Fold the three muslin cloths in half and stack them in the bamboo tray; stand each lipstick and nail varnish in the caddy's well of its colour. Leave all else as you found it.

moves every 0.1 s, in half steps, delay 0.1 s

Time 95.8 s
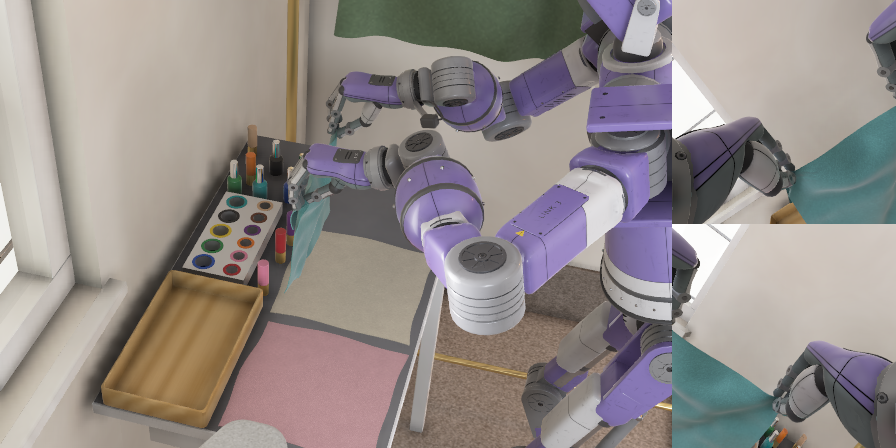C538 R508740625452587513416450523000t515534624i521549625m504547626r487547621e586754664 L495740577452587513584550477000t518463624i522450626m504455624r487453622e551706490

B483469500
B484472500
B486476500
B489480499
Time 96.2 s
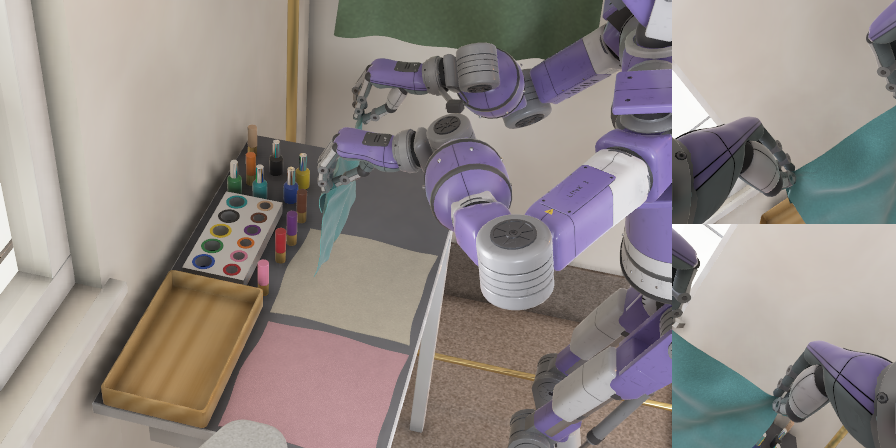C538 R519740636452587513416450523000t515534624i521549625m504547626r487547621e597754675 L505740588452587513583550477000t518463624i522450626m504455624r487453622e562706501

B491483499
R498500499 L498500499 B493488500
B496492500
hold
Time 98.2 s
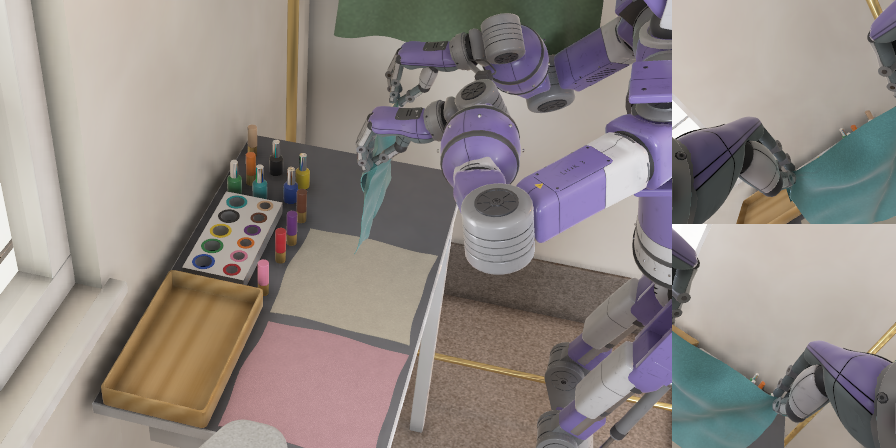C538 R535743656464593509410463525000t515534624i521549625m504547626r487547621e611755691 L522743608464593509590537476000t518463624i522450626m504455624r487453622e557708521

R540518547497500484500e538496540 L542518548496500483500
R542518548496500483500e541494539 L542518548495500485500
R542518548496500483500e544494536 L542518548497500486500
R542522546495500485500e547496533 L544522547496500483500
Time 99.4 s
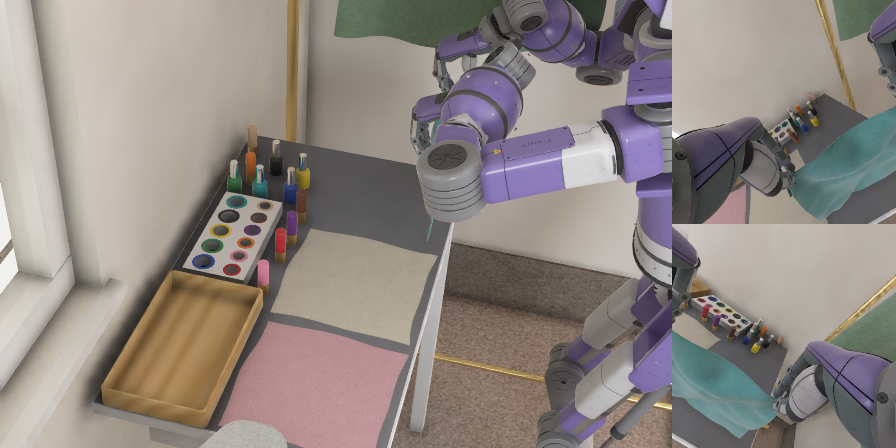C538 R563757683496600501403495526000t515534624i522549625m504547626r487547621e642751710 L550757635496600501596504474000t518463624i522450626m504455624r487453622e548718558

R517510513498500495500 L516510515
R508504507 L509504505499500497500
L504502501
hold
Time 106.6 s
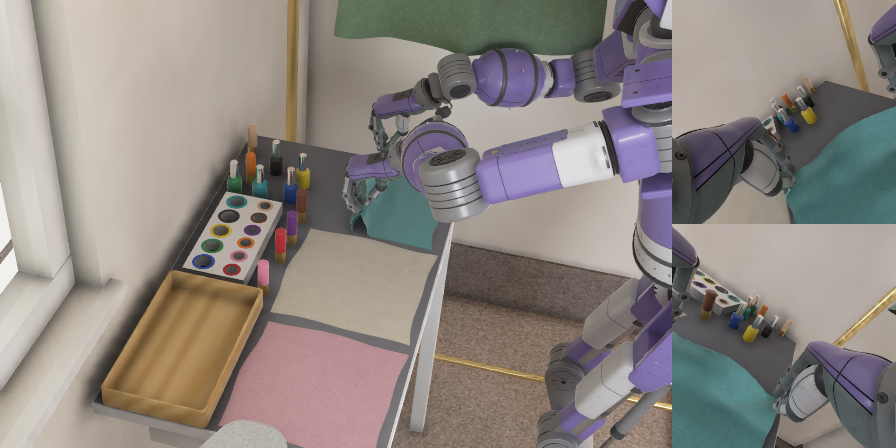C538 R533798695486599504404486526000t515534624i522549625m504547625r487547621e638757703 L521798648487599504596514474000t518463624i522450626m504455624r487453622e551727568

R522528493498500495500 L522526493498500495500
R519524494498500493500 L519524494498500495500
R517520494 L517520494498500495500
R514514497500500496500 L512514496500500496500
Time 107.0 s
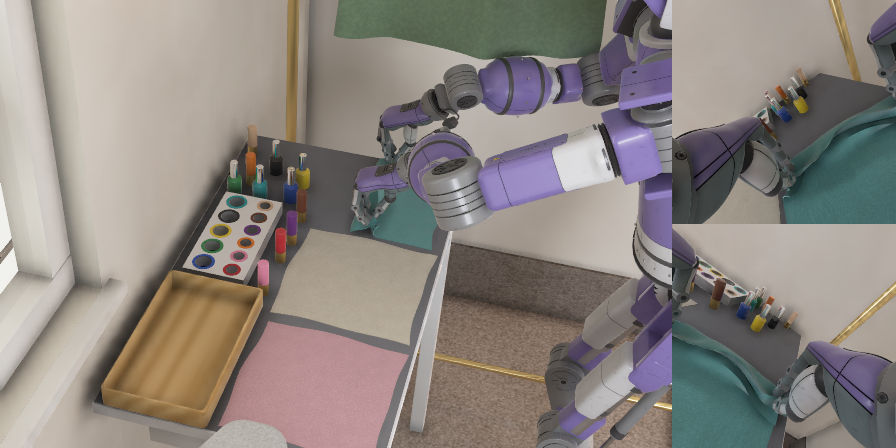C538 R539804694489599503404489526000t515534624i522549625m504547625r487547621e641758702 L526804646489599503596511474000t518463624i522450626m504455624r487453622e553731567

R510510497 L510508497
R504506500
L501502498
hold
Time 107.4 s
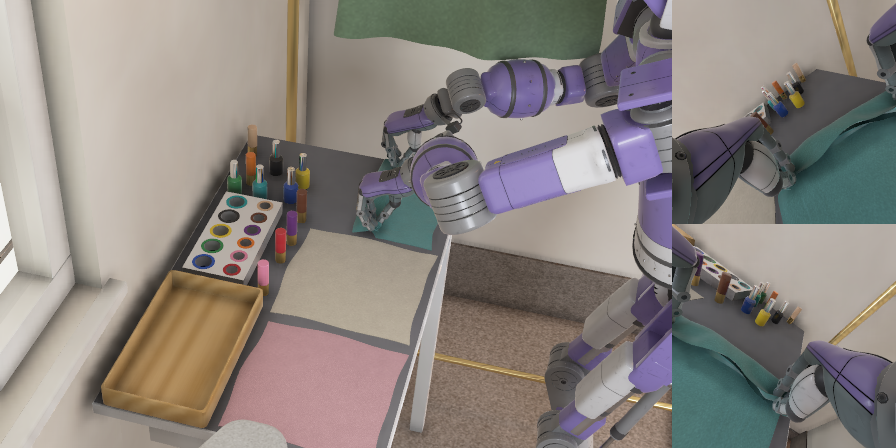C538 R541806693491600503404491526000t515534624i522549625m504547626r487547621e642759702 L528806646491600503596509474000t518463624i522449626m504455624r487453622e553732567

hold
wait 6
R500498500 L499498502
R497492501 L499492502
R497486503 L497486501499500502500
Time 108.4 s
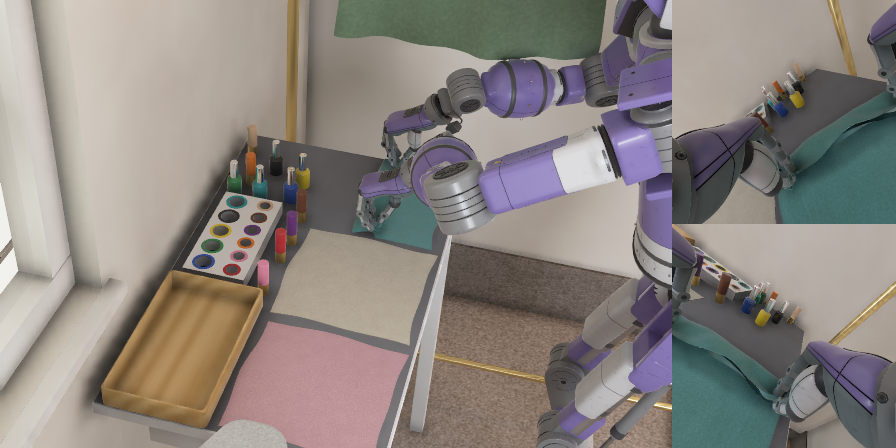C538 R541806693491600503404491526000t515534624i522549625m504547626r487547621e642759702 L528806646491600503596509474000t518463624i522449626m504455624r487453622e553732567

R495478502501500503500 L493478502e493484502
R491470501500498504500 L490470503500498504500e491480501
R488462504500498504500 L488462504e489478500
R487462506500500504500 L488462504500500504500e490480498
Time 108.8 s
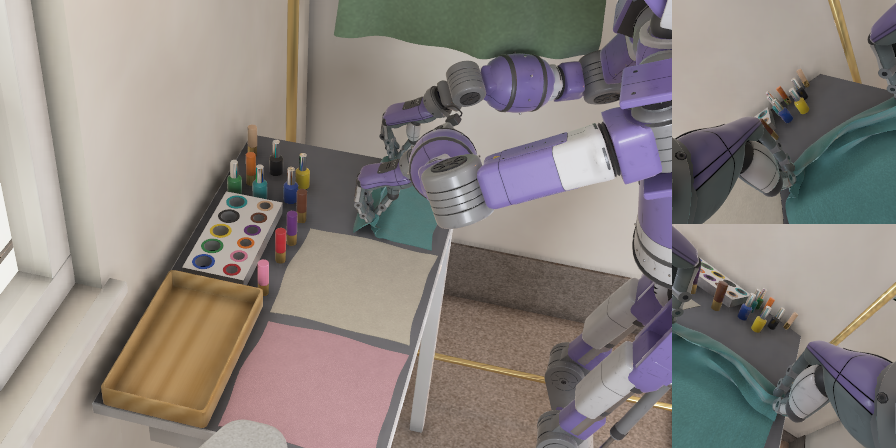C538 R539802694489599503404489526000t515534624i522549625m504547626r487547621e642758703 L527802646489599503596511475000t518463624i522450626m504455624r487453622e552729567

R485460505502500505500 L483460504500500504500
R483462504502500505500 L483462504500500504500
R483466504500500504500 L483468504500500504500
R483470504500500504500 L485472505502500505500
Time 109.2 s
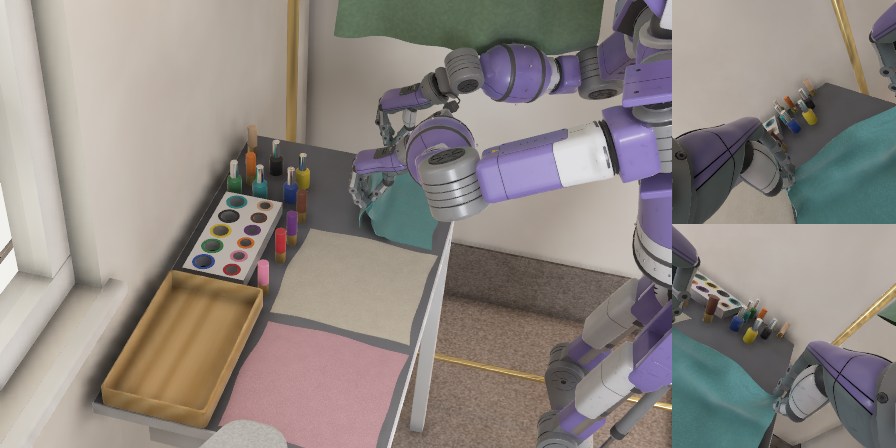C538 R536793695486599504404485526000t515534624i522549625m504547626r487547621e640756704 L523793647486599503596515475000t518463624i522450626m504455624r487453622e550726567

R486480503 L488480504
R491488501501500503500 L492486503
R496494500 L495492502499500502500
hold
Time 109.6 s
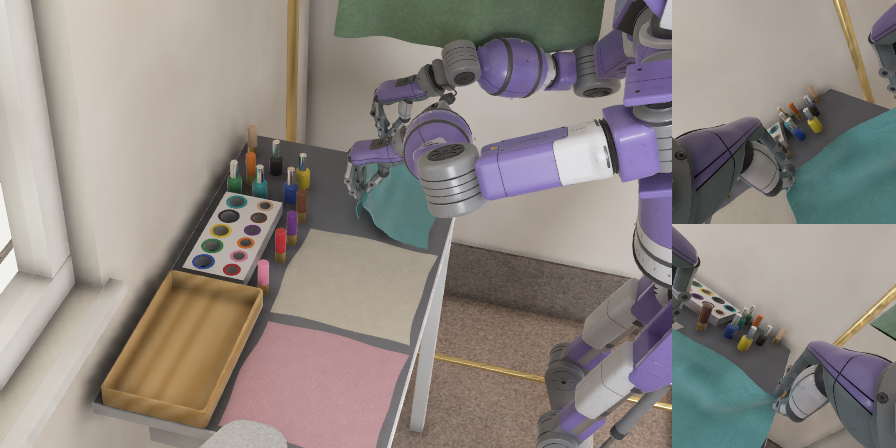C538 R534789696484599504405483525000t515534624i522549625m504547626r487547621e637756705 L521789648484599504595517475000t518463624i522450626m504455624r487453622e549724566

L500500500
hold
hold
hold
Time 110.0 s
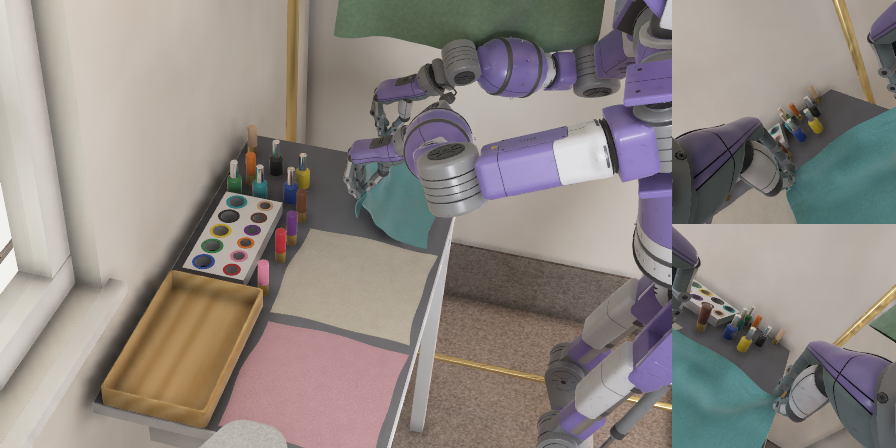C538 R533789696483599505405483525000t515534624i522549625m504547626r487547621e637756705 L521789648483598504595517475000t518463624i522450626m504455624r487453622e549724567

hold
hold
hold
hold
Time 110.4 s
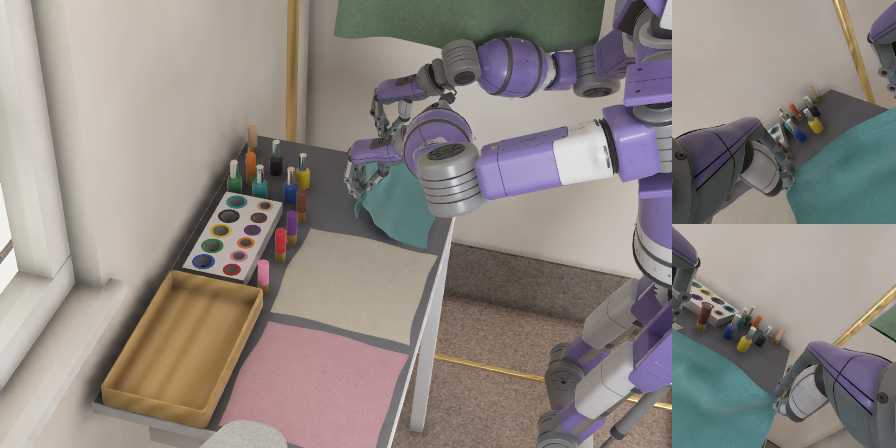C538 R533789696483599505405483525000t515534624i522549625m504547626r487547621e637756705 L521789648483598504595517475000t518463624i522450626m504455624r487453622e549724567

hold
hold
R524510494e521498506 L522510493
R545522487 L544522487
R555540485 L555540485e510524495
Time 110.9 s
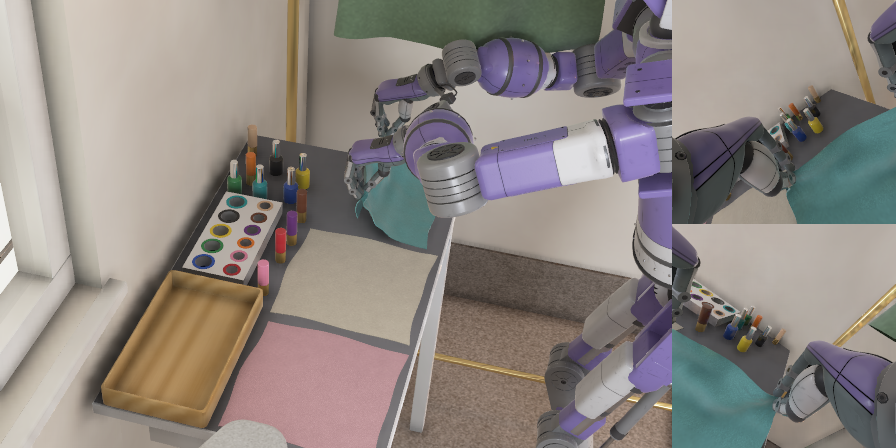C538 R533789696483598505405483525000t515534624i522549625m504547626r487547621e639755705 L521789648483598504595517475000t518463624i522450626m504455624r487453622e550724566

R550552487 L551552485501500498500e513530499
R543560488498500493500 L543560488498500493500e515532501
R533554491496500488500 L533554491497500490500e512526502
R524540494496500488500 L524540494496500488500
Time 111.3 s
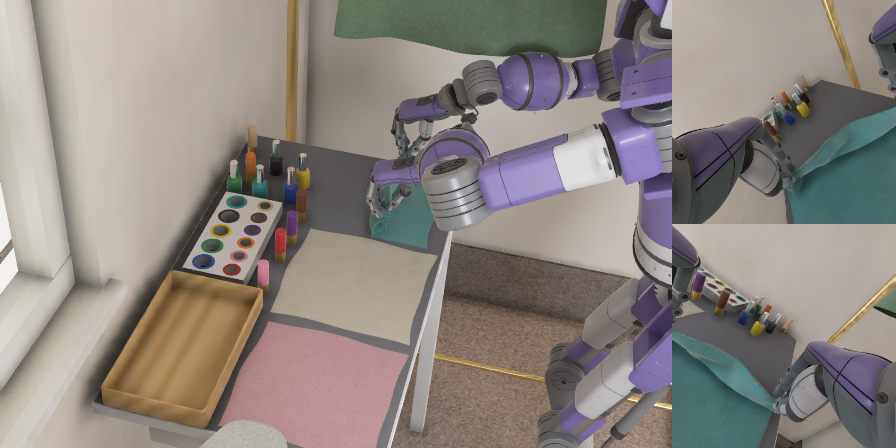C538 R545799692485599504405484525000t515534624i522549625m504547626r487547621e649757704 L533799644485599504596515475000t518463624i522450626m504455624r487453622e552730565

R517528496497500490500 L516528497497500490500
R508514497 L507514498498500493500
R503506499499500497500
L500500500500500500500i498509496m500502499
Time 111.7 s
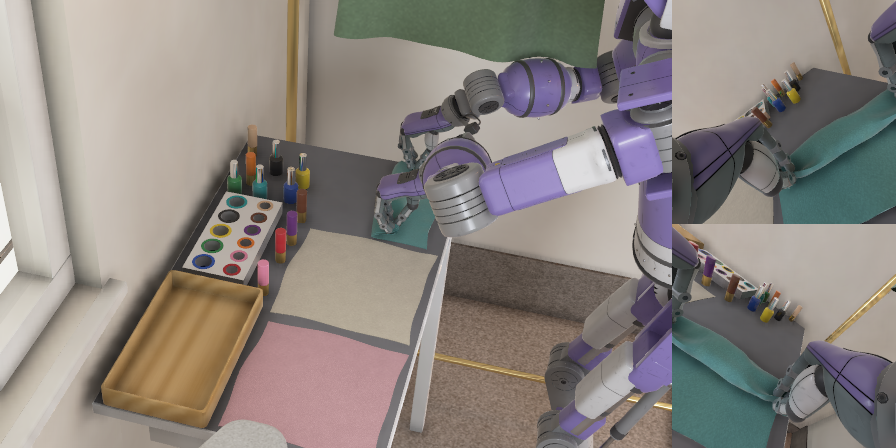C538 R549806691492600502404491526000t515534624i522549625m504547626r487547621e650757704 L537806643492600502596508475000t518463624i522449626m504455624r487453622e554733566

L500500500
hold
hold
hold
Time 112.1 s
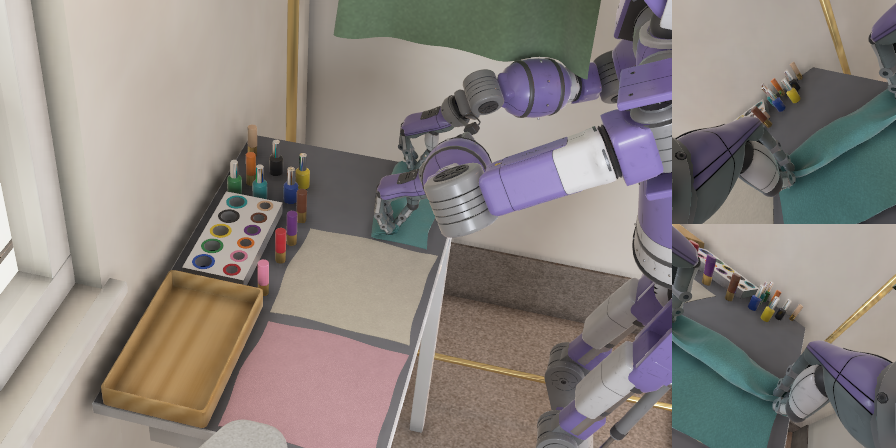C538 R549806691492600502404492526000t515534624i522549625m504547626r487547621e650757704 L536806643492600502596508475000t517463624i522449625m504455624r487453622e554733566

hold
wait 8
R498500499t501511496i499494497m501499498r500502501 Lt499491497i499506498m500499500r500497501
R498498499501500498500t500500499i500507501m500511501r500509501 L500500500499500497500t498503500i499493501m500488502r500489501
R497498501499500497500t500487500i500523502m500522502r499525501 L497500501t498516501i499480501m499470504r498475501
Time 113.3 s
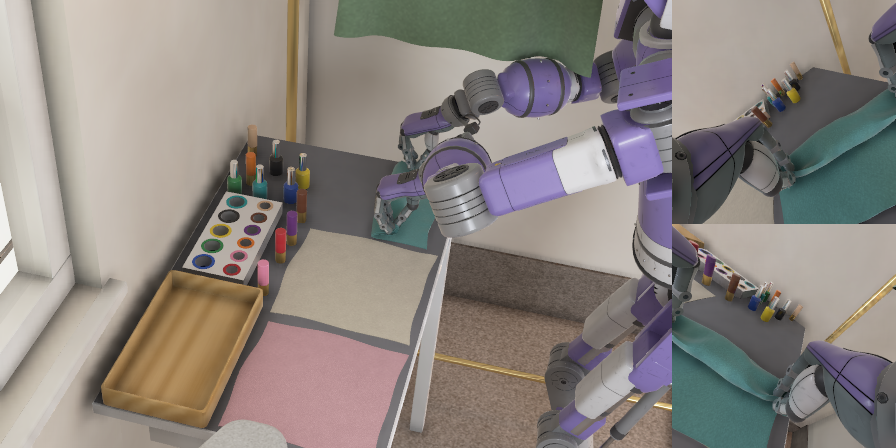C538 R549806691492600502404492526000t515534624i522549625m504547626r487547621e650757704 L536806643492600502596509475000t517463624i522449625m504455624r487453622e554733566

R497498501499500497500t499481501i500525501m500530502r499527500 L497500501500500496500t498521501i499478501m500468503r499474500
R499498502499500497500i499517500m500521500r501519499 Li500484499m501480499r501482499
R498498499499500497500t500492500i499510499m500510498r501509499 L498498499i500490499r502491499
Lm501498498
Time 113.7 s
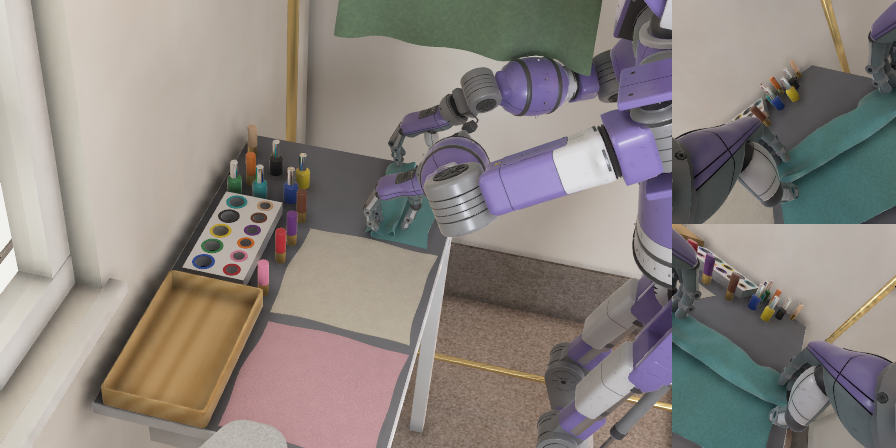C538 R549806692494600502404493526035t515521624i522571626m504573627r486573622e649757704 L536806643494600501597506475036t515478625i521430627m503426628r486428623e553732566

Rm500500499 Lm500500499
hold
hold
R498490499500500494500 L499490502498500493500
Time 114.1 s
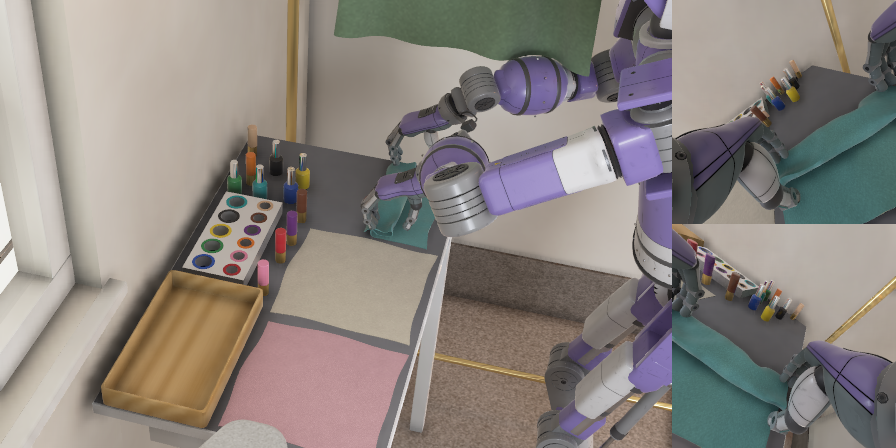C538 R549805691494600501404494526046t515517624i521577626m504577625r487578621e648757704 L536806643494600501597506475046t515484624i521423626m504423625r488422622e553732566

R496480499498500489500 L497480503496502488500
R496474500496500488500 L494472504497502486500
R496474500496500488500 L495474502496500488500
R496474500497500486500 L495474502496500488500
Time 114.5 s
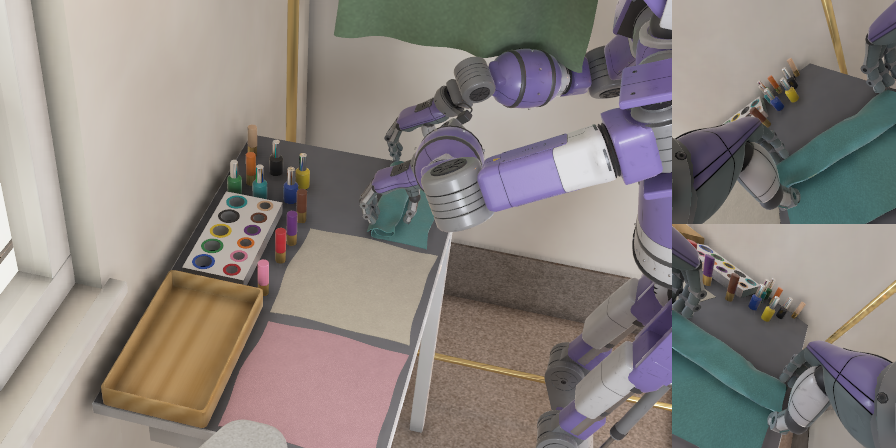C538 R548801691501600500403501526046t515517624i521577626m504577625r487578621e645756705 L536802644502600500596498474046t515484624i521423626m504423625r488422622e552729565

R496476499499500487500 L497476503496500488500
R498486499498500493500 L497484501499500491500e493482502
R498494499
hold
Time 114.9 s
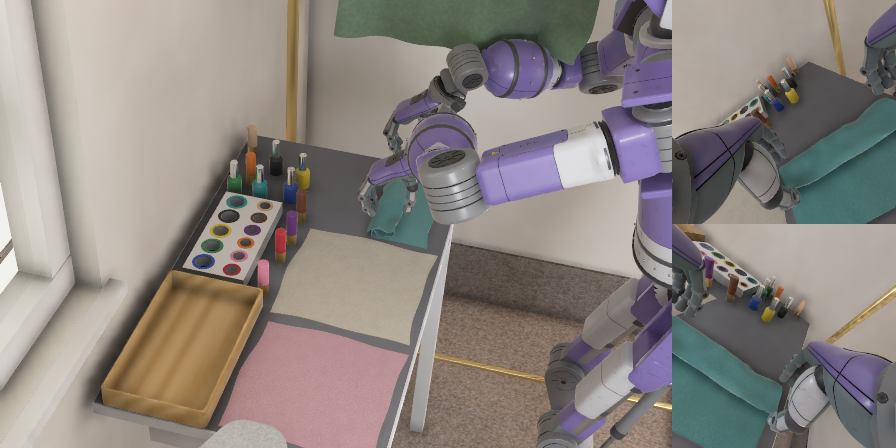C538 R548797691508600498404508526046t515517624i521577626m504577625r487578621e640755706 L535797644509600498596491474046t515484624i521423626m504423625r488422622e550726566

hold
hold
hold
hold
hold
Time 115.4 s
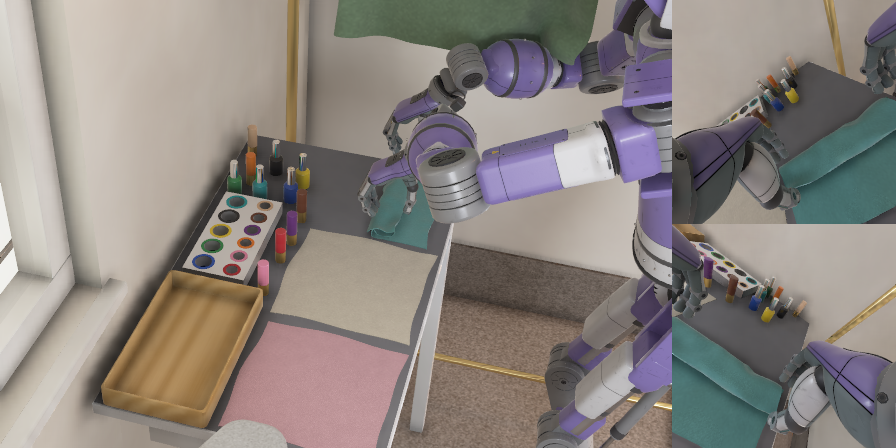C538 R548797691508600498404508526046t515517624i521577626m504577625r487578621e640755706 L535797644509600498596491474046t515484624i521423626m504423625r488422622e550725566

hold
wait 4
Rt500501500i500498500m500499500 Lt500499500i500502500r500501500
R505500498499498497500t500505500i500494500m500495500r500495500 L506500500498500499500t500494500i500506500m500504501r500505500
R512500496500498496500i500494500 L513500501497502497500
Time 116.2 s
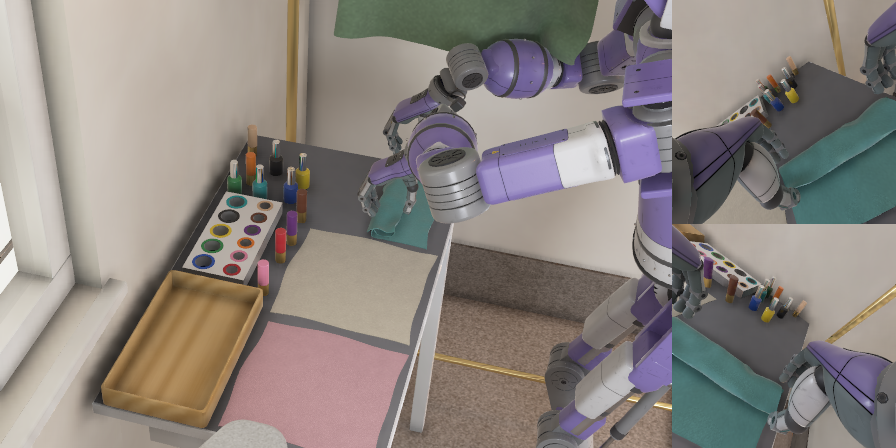C538 R548797691508600498404509526044t515517624i521576626m504577625r487578621e640755706 L535797644509600498596491474045t515483624i521424626m504423625r488423622e550725566

R517502494498498493500t500504500i500495500m500495500r500495500 L520502503498502493500t500495500i500505500m500505500r500505500
R520504493497498490500t500501500i500498500m500499500r500496500 L523504502499502491500t500499500m500501500r500504500
R520508493498496489500t500504499i500496499m500499499 L523508502497502490500t501494499i500505499m500502499
R517510494498496489500t500501500i500499500m500498500 L521510501495502490500t500499500i500501500m500501500r500501500
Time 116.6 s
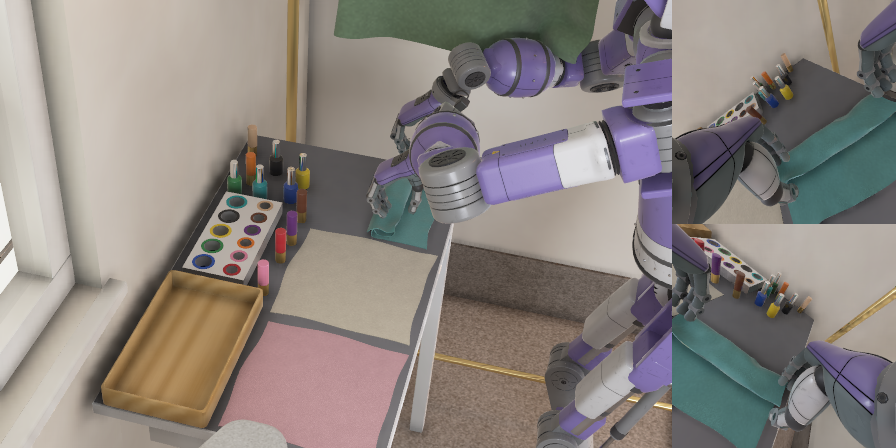C538 R552798690514599497404514524035t515521624i521570626m504572625r487571621e641754707 L540798644514599496595486473034t515478624i521430626m504427625r488429622e550726566

R512514496496498488500t500501500i500498500m500499500 L514514503495502490500t500495499i500503499m500503499
R504516500495498490500t500505499i500497499m500498500 L506516502497502490500t500501500i500498500m500502500
R500522500497498490500t500500501i501500500m501500500 L500522500497502490500
R498526499498500493500t500500501i500502500m500499500 L498526499498500493500
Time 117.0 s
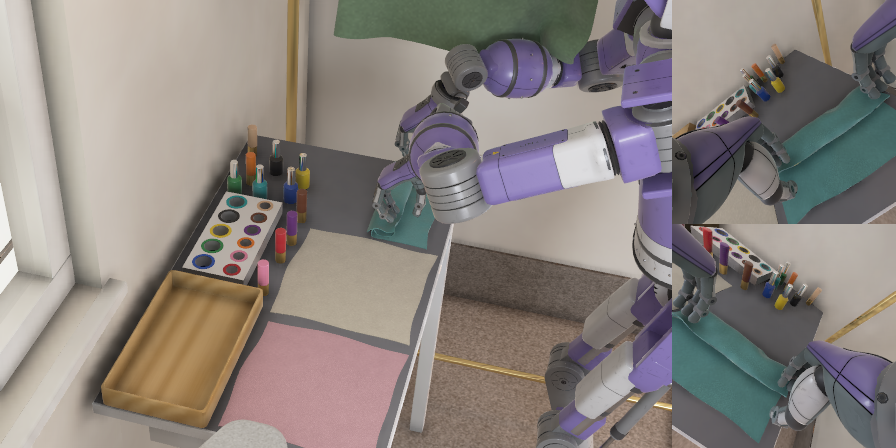C538 R554801689522598495405522522028t515525624i521567625m504570625r487570621e640754707 L542801645521598493593478472029t515474624i521432625m504430625r488430622e551727568

R498524499500500494500 L497522501498500495500
R498516499500500496500 L500516500
R500506500 L500508500
R500504500 L500504500
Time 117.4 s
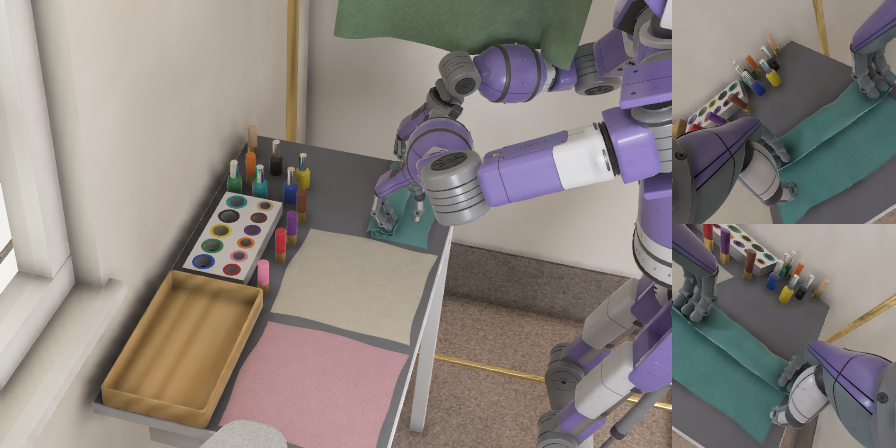C538 R554805689526597495406526521031t515524625i521570625m504570625r487570621e638755706 L542805645524597492593475472030t515476624i521430625m504430625r488430622e552729569

hold
L500500500501500498500
hold
L500500500500500500500
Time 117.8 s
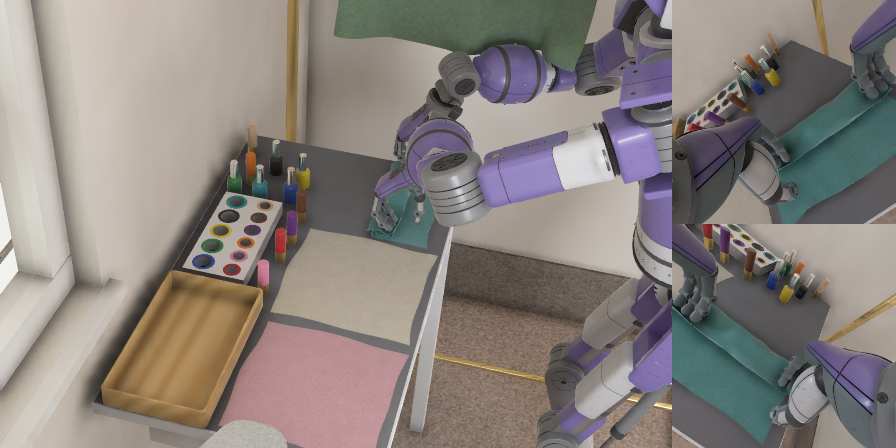C538 R554805689526596494406526521031t515524625i521570625m504569625r487570621e638755706 L542805645525597492592474472030t515476624i521430625m504430625r488430622e552729569

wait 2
L500502500
R500502500
R500504500 L500504500
R500504500
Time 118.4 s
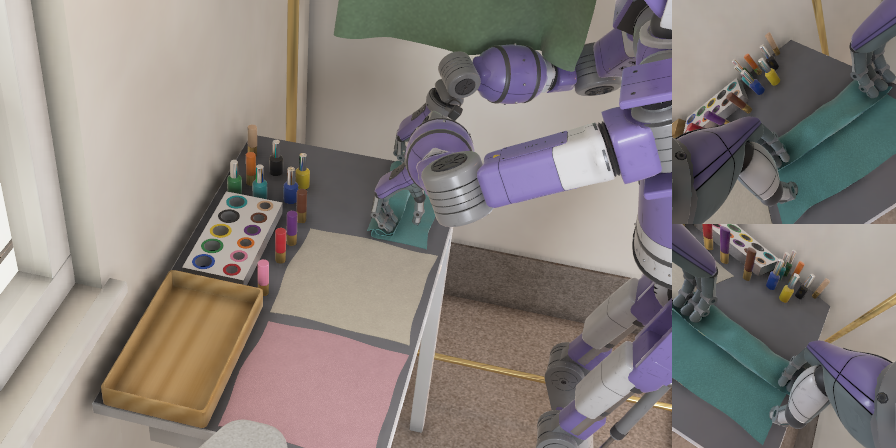C538 R554806689526597494406526521031t515524625i521570625m504569625r487570621e638755706 L542806645524597492593474472030t515476624i521430625m504430625r488430622e552729569

L500502500
R500502500 L500502500
R500504500
L500502500
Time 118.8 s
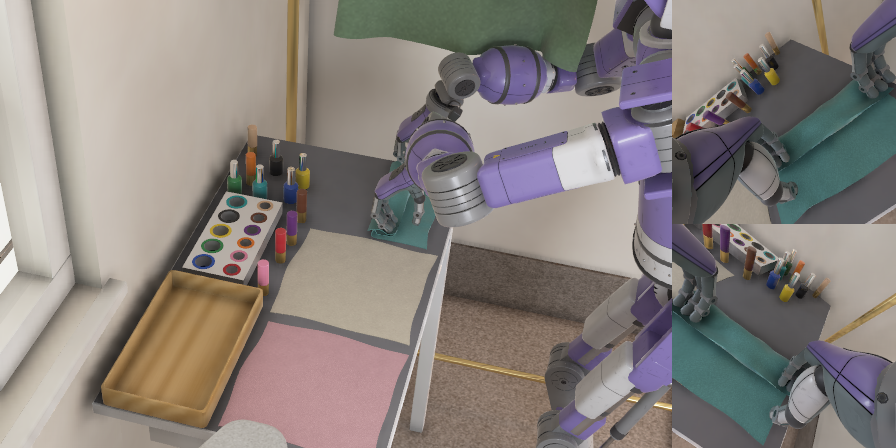C538 R554806689526597494406526521031t515524625i521570625m504569625r487570621e638755705 L542806645524597492593474472030t515476624i521430625m504430625r488430622e552730569

Rm500501500
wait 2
R497500501 L497500501
R495500502 L493502502
R489502502 L489502502
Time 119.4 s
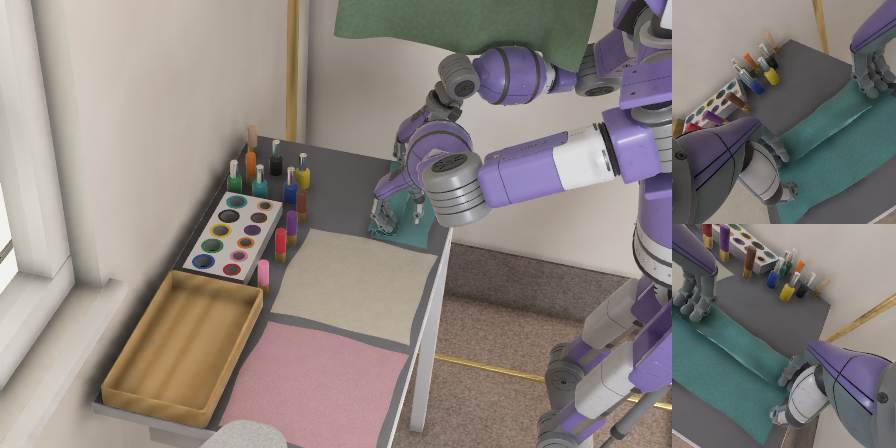C538 R554806689526597494406526521031t515524625i521570625m504570625r487570621e638755705 L542806645524597492593474472030t515476624i521430625m504430625r488430622e552730569

R483504504 L483502504
R481502506 L479502505
R478502507 L476502506
R476502508 L476502508
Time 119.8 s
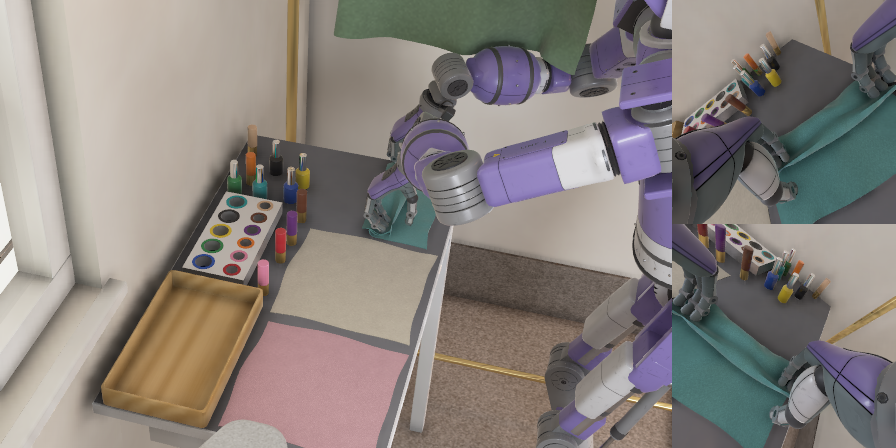C538 R550807690526596494406526521031t515524625i521569625m504570625r487570621e635755704 L538807646525597492592474472030t515476624i521430625m504431625r488430622e553730570

R474502507i501501500 L474502507
R474502507 L474502507
R476502506 L474504507
R476500506i500502501 L476502506
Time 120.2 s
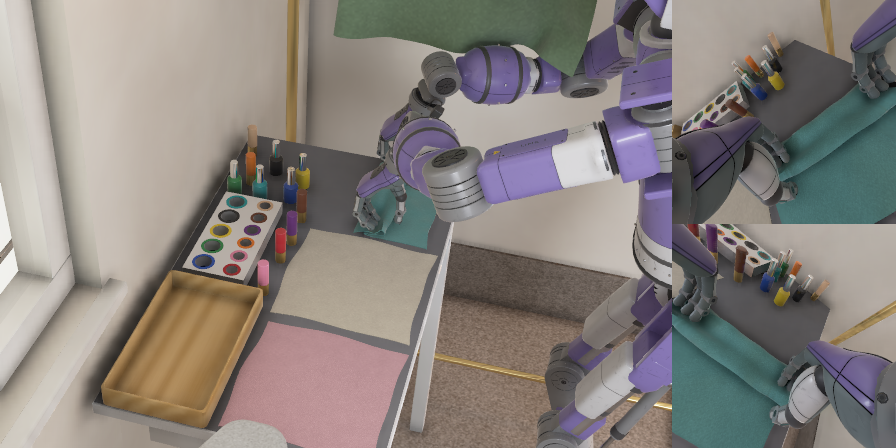C538 R546807691526596494406526521030t515524625i521569625m504570625r487570621e630755703 L534807647525597492592474472030t515476624i521431625m504431625r488430622e553730572

R479502505m500501501 L479502505
R483502504i500502501 L483502504i500497501m500498501
R488502504 L488500504
R492500503i500503500 L493500502i501497501
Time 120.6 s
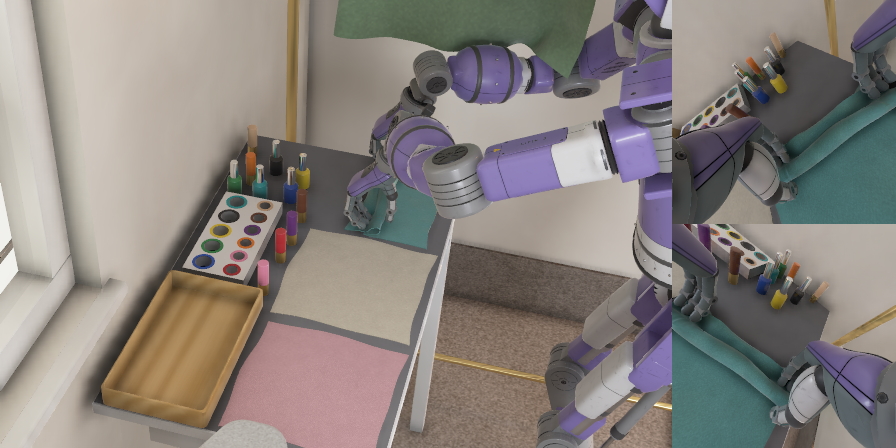C538 R542807692526596494406526521030t515524625i521569625m504570625r487570621e626755702 L530807648525597492592474472029t515476624i521432625m504431625r488430622e553729574

Ri500503500 Li501497501
hold
Lm499499500
L500502500501500498500i500497500
hold
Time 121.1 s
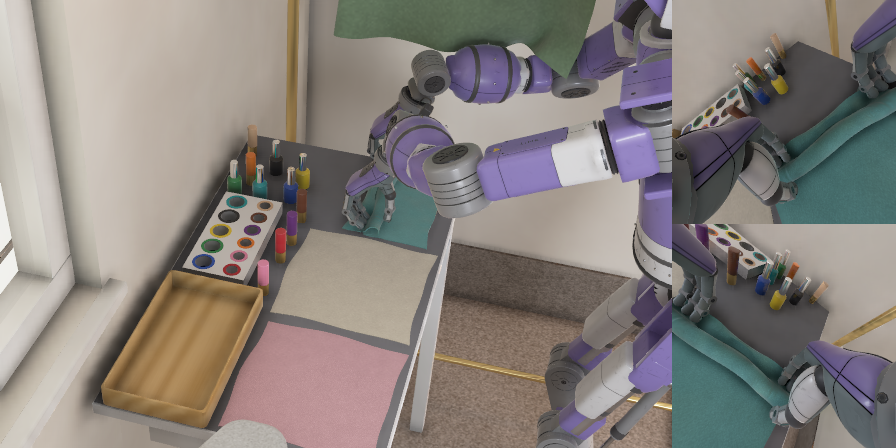C538 R541807693526597494406526521032t515524625i521571625m504570626r487570621e625754702 L529807648524597492593474472030t515476624i521431626m504430625r488430622e553729574

hold
Lm500499500
R498502499501500503500t500497500i500504500m500503500r500503500 L500502500501500503500t500505500i500492500m500495500r500496500
R495504496501502509500t500491500i499511500m500509500r500509500 L497504501503500510500t500510500i500485500m500488500r500490500
R493506495503502516500t500486500i499518500m500514500r500513500 L493504502505500515500t500515500i500479499m501480499r500485500
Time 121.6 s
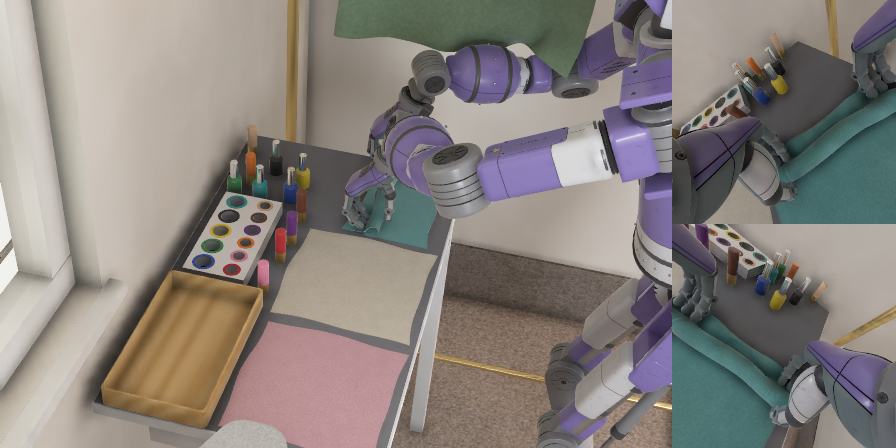C538 R541807693525597495406526521032t515524625i521571625m504570626r487570621e626755702 L529807648525597493592474472031t515476624i521430625m503430625r488429622e553730574

R493506497504500519500t500483500i499525499m500519500r500517500 L493504502504500517500t500517500i500472498m501476499r500483500
R491508501504500519500t500482500i500531497m500525499r500517500 L491506501504500517500t500518500i499469496m501473498r500483500
R490508503504500517500t500483499i500533494m501530497r500515500 L491508501506500517500t500518500i499468493m501472497r500486499
R492508503504500517500t500483498i501529492m501532495r500516500 L491508501506500517500t500516499i500478493m500473496r500487500
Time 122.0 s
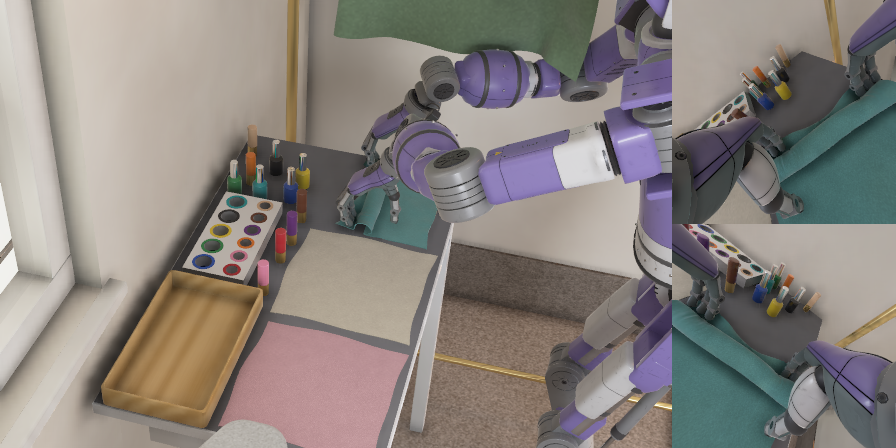C538 R539807692515599496404515522063t515508625i520586625m504585625r487587622e630756701 L528807649515599495594484471069t515493624i521408625m504409624r488411622e553731572

R493508502504500517500i501514495m501528495 L491508501506500517500i500498500m500478496r500492500
R495506502503500516500i501496502m500517496r500507500 L492504503505500515500i501509505m500490499r500494500
R495502502i500489506m499495503 L495502502i501511506m499509504r500497500
Ri500489505m499486505 L497502501m499515505
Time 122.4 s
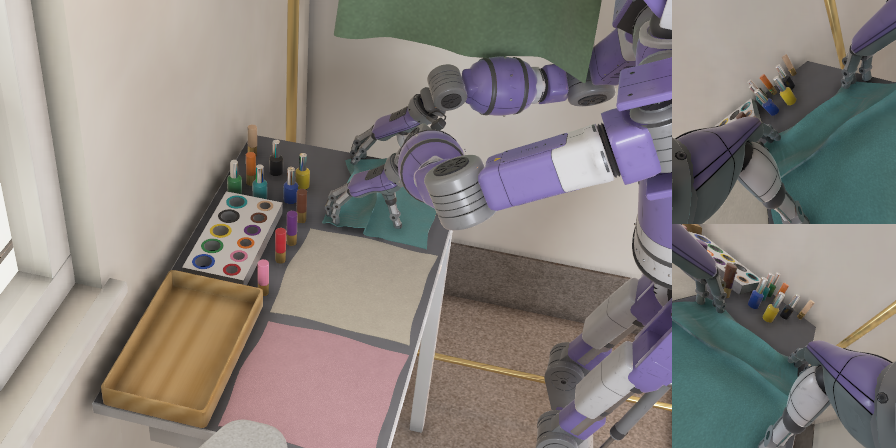C538 R537809692501600499403501523096t515488623i521617619m505622620r487606622e634758701 L525809649502600500596499471096t515512623i521388621m505377620r488396622e554733571

R496504500m500486505 L498504499i500503501m499513503r500499500
R498506499m500492502 L498506499m500507501
R498506499 L498508499
R500508500500500500500 Lm500504501
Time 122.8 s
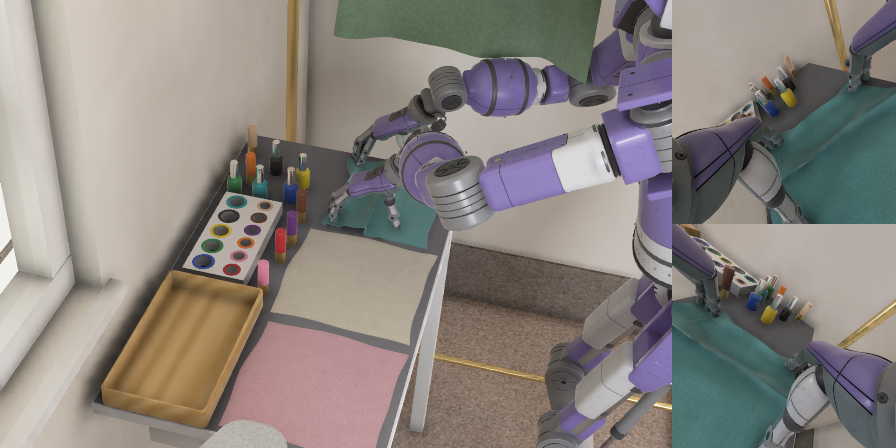C538 R536809693499600500403499523096t515488623i521604625m504609625r487607622e634758701 L524809649500600501596500471096t515512623i521394624m504391624r487393622e554733571

R499506502m500496501 L500506500m500504502
R499506502 L498506499
R497506501i501504499 Lm500505502
Rm500496501 L498506499
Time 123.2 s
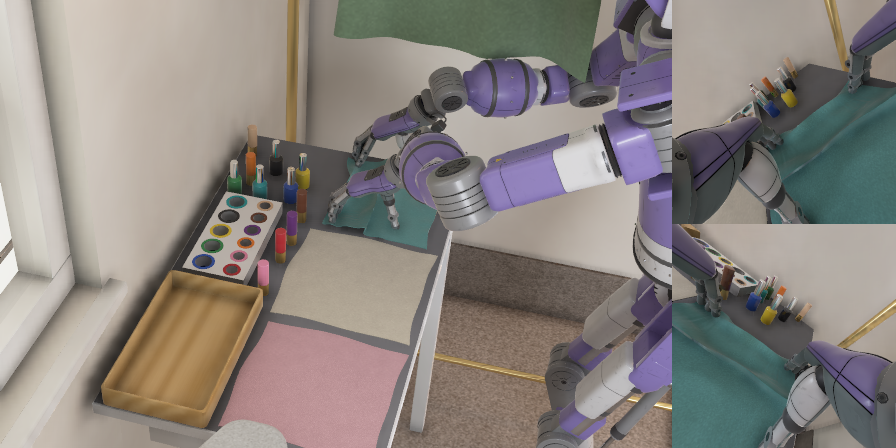C538 R536809693499600500403499523096t515487623i521603625m504608625r487607622e634758700 L524809649499600501596501471096t515512623i521394624m504392625r487393622e555733571

R497506501t500502501i500502499 L496506499499500497500
Rm501497501 Lm500504501
L498506499
R499506502t500503501 L498504499
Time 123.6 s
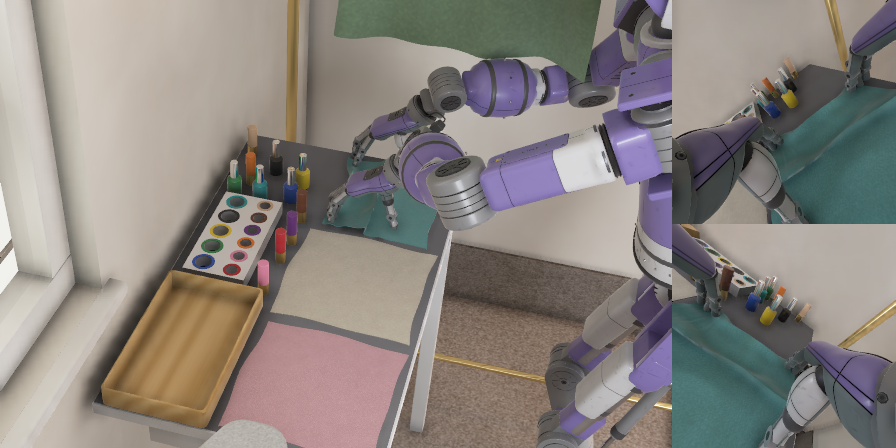C538 R535809693498600500403498523096t515486623i521606624m504606625r487607622e634758700 L524809650499600501596501471096t515512623i521394624m504394625r487393622e555733571

R497506501 L496504500m500502501
R497506501
R497506501m500500501 L496506499
Lm500499500
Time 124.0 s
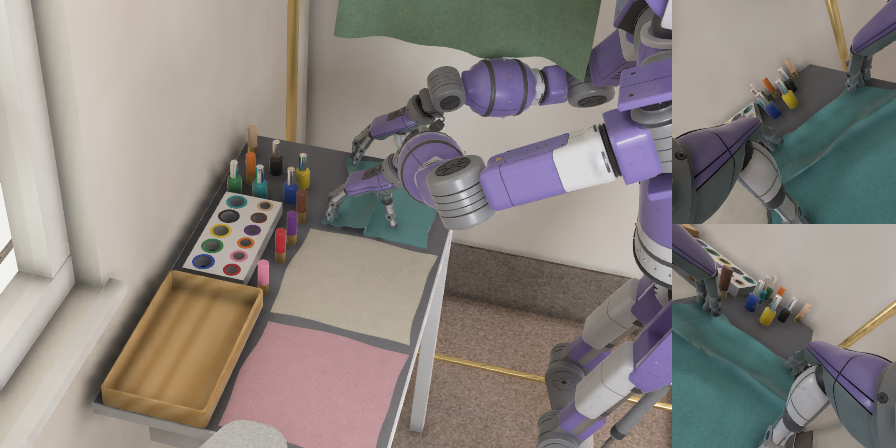C538 R535809693498600500403498523096t515487623i521606624m504604625r487607622e633758700 L523809650499600501596501471096t515512623i521394624m504396626r487393622e555733572

Rm500501500 L498506499
Rm500502500 Lm500498500
Rm500503500 L498506499m500497500
hold
Rm499504499 Lm500496500
hold
Lm499495500
R497504501500500500500m500504500 L498504499500500500500
R499502502501502503500t501501500 L499502497499498502500
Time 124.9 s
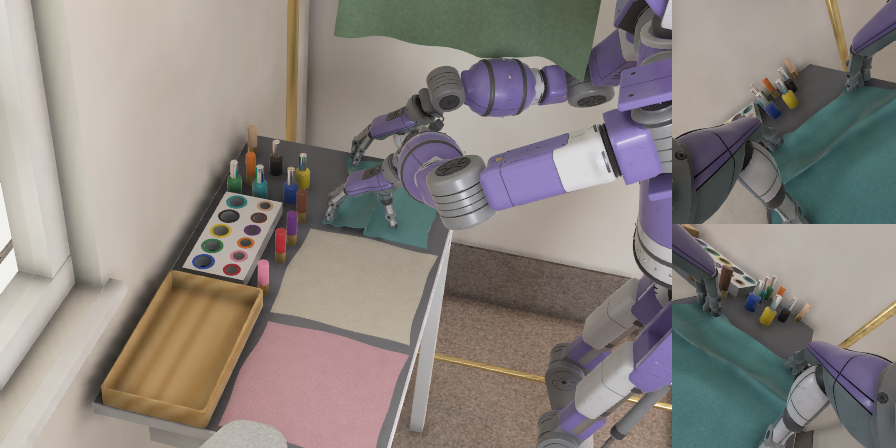C538 R535809693499600500403499523096t515488623i521606624m504605625r487607622e633758700 L523809650499600501596501471096t515512623i521394624m504396625r487393622e555733572

R500502500501502503500 L499502497501498503500m500495500
R503502499502502505500m500499500 L499502497500498504500
R503500499502502507500 L501502498502498505500m501500500
R504502500m500498500 L505502498500498504500m500502499
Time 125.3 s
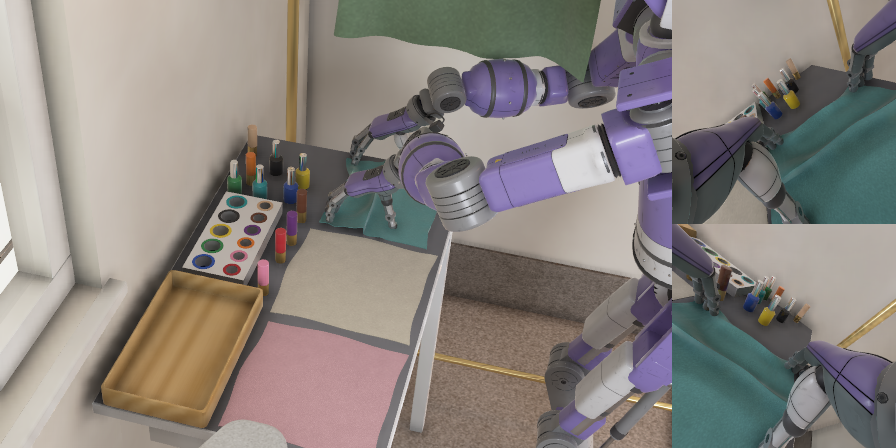C538 R535809693497600501403497524096t515487622i521606624m504608625r487607622e634759700 L523809649497600501596504472096t516513623i521394624m504391626r487393622e555734571

R507504498501502503500 L508504497500498504500
R514504497501502503500t501502501 L515504495m500502500
R521504495 L520506493
R526506495t502500500 L524506492501498503500
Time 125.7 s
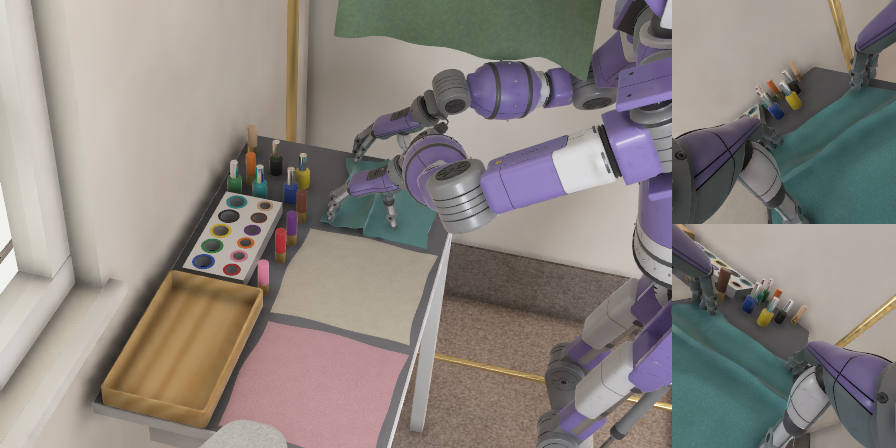C538 R536808693494600502403494525096t514490623i521606624m504607625r487607622e636759700 L524808649494600502596506473096t515510624i521394624m504393625r487393622e555735570

R523506496501502503500 L522504493t500504499
R521506495 L522506493
R517506496t501493498 L517506496t500507498
Rt501491497 Lt500508497
